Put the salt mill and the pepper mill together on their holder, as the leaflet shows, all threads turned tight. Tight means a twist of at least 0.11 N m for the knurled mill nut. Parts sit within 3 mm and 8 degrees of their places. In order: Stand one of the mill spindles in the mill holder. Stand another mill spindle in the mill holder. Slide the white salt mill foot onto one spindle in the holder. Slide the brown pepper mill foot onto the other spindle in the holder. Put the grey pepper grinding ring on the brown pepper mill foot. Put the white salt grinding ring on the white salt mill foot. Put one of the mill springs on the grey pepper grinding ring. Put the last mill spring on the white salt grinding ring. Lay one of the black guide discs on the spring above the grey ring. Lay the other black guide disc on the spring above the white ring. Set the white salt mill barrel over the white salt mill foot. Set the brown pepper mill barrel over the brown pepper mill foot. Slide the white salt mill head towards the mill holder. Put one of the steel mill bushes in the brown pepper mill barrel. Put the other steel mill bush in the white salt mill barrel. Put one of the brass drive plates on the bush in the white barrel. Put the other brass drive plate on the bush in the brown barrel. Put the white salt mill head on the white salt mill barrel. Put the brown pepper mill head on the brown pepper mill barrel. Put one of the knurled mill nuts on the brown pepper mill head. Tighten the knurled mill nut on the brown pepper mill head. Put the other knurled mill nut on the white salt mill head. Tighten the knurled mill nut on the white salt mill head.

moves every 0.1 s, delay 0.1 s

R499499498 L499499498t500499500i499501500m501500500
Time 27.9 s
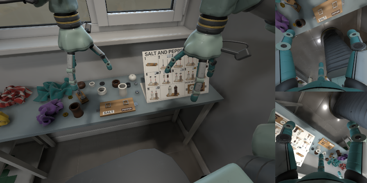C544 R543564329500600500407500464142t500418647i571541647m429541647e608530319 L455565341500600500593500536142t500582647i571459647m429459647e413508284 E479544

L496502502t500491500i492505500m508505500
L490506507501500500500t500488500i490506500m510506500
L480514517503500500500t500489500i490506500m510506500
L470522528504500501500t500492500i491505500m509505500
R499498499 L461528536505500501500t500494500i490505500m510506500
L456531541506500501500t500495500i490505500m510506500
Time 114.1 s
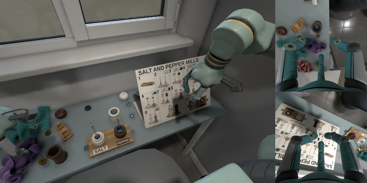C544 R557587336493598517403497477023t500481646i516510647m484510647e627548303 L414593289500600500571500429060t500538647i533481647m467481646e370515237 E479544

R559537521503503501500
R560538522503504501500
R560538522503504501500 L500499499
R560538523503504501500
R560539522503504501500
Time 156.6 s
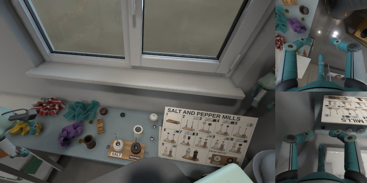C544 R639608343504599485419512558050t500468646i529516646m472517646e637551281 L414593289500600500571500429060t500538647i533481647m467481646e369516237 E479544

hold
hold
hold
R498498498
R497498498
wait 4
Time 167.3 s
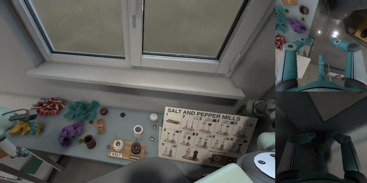C544 R650685350499600501466499594031t500476647i519511647m479512646e620579306 L414594289500600500571500429060t500538647i533481647m467481646e370516237 E479544

Rt500508496i489494494m510495495
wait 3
R498494498500497500500
R498489497500493500500
R498486494500487500500
R498485492500481500500
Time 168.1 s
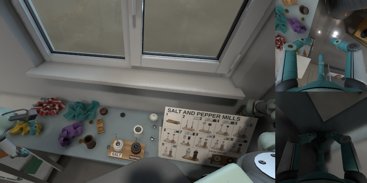C544 R649684350499600500462499592030t500477646i519511646m480511646e622576305 L414594289500600500571500429060t500538647i533481647m467481646e369516237 E479544

R497486491501477500500
R497485491501476500500
R497482490500475500500
R497476491499476500500
R497462491497478500500
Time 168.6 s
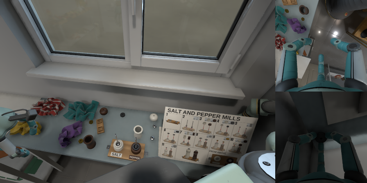C544 R648678347499600501435499576030t500477646i519511646m480511646e627568301 L414593289500600501571500429060t500538647i533481647m467481646e369516237 E479544

R498449492496481500500
R498440493494486500500
R499436494494492500500
R499435496493496500500
R499435497493499499500
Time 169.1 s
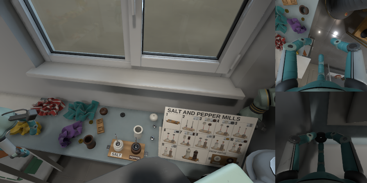C544 R648658344499600494420503560030t500477646i519511646m480511646e634558290 L414594289500600500571500429060t500538647i533481647m467481646e369516237 E479544

R496435498494500499500
R493435498495500499500e505494486
R490436498496500499500e504495487
R488436497e504496489
R483438496498500500500e503496491
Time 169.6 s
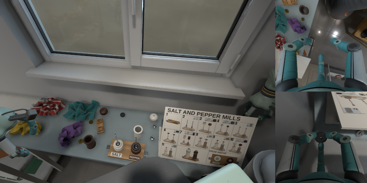C544 R646632344500599487420508559030t500477646i519511646m480511646e636554283 L414593289500600500571500429060t500538647i533481647m467481646e369515237 E479544

R476441495498499500500
R462450496499496500500
R448459497500492501500
R435471497500489502500
R428481495500486502500
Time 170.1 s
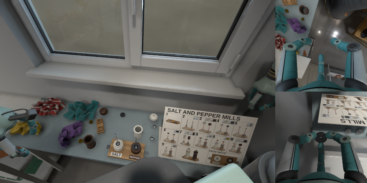C544 R632611343501599486417509555030t500477646i519511646m480511646e637553281 L414593289500600500571500429060t500538647i533481647m467481646e369515237 E479544

R425490493500485503500
R424496491501484503500
R424501491501484503500i491494496m510497497
R423505490501483504500
R423507489501483504500
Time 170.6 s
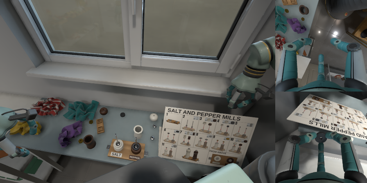C544 R603609340501599487407506536030t500477646i519511646m480512646e635553287 L414593289500600500571500429060t500538647i533481647m467481646e370515237 E479544

R424509489501483504500
R424510489501483503500
R424511488501484503500e475504545 Le500500501
R424512488502484503500e470504548
R425513488502484503500t500506498i489494495m509495496
